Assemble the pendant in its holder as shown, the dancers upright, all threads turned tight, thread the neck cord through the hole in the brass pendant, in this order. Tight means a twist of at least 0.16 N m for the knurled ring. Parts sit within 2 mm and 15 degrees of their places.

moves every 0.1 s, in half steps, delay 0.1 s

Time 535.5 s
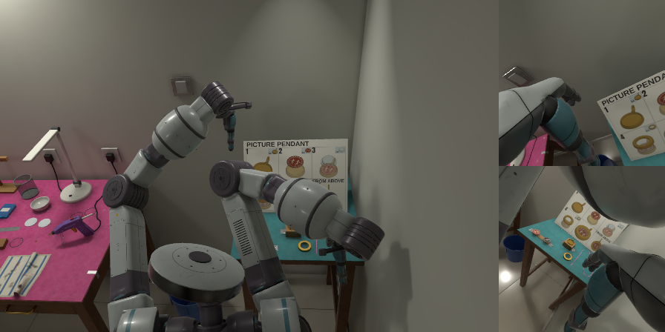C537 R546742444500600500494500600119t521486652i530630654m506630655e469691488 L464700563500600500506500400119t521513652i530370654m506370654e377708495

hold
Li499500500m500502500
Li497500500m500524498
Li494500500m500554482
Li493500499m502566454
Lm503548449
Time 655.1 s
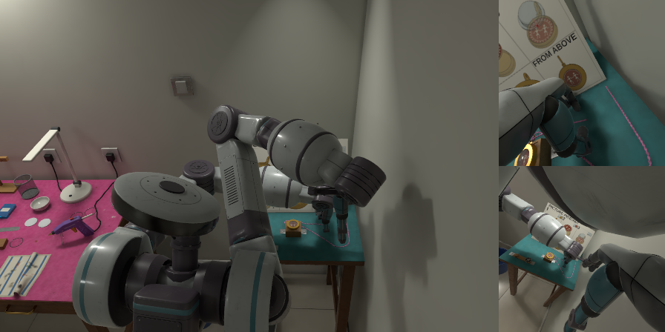C537 R546692440499600500520501598119t521486652i530630654m506630655e473649494 L549785523500599486501486401024t524472634i525410636m509445590e435717520

hold
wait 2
L500496500
L500492500
L500482500
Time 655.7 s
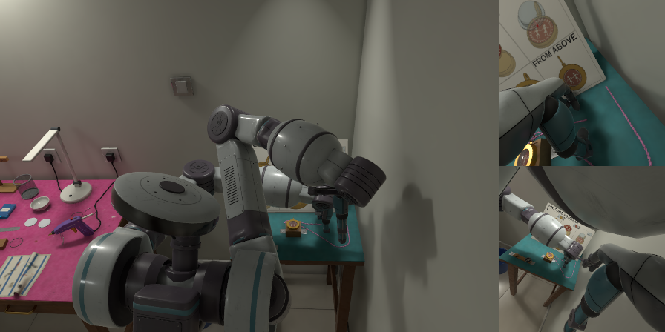C537 R546692440499600500520501598119t521486652i530630654m506630655e473649494 L549785523500599486501486401027t524475633i525409635m509445592e435716520

L500470500
L499458502
L493452502497500500500
L479450500494502500500
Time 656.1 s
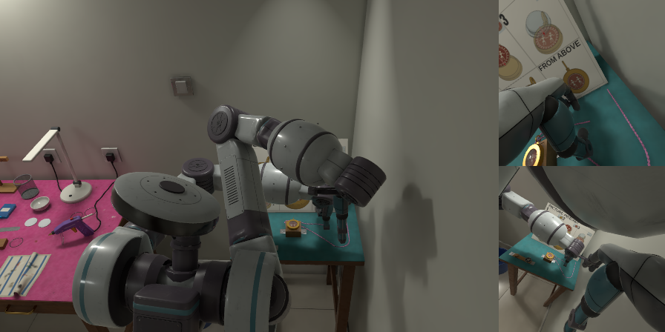C537 R546692440499600500520501598119t521486652i530630654m506630655e473649494 L549780523500599486501486401027t524475633i525409635m509445592e435714520

L460450500487504500500e455476519
L442448503482504500500
L429446505476504500500
L421446503475506502500
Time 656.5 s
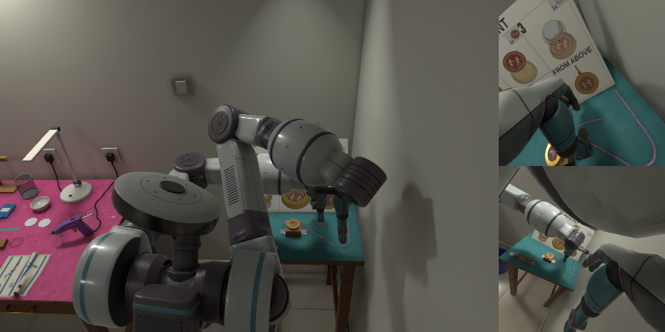C537 R546692440499600500520501598119t521486652i530630654m506630655e473648494 L544771523500598481500481402027t524475633i525409635m509445592e427710524

L418446503475508502500e421492521
L422448501475506502500e423490518
L426452503475506502500e430492514
L439462503479506503500e444492510
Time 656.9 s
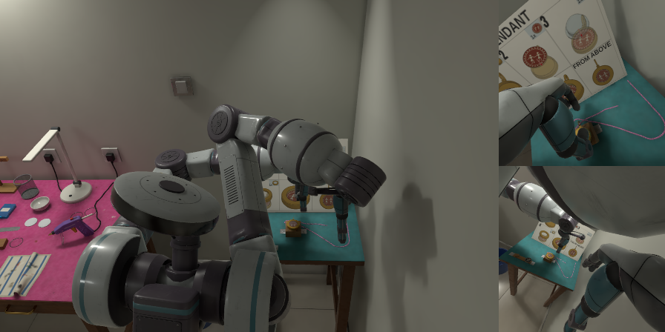C537 R546692440499600500520501598119t521486652i530630654m506630655e473648494 L527759523499593464495464407028t524475633i525409635m509445592e411708528

L458470503485504503500e461482506
L476484500490502502500e476482503
hold
hold
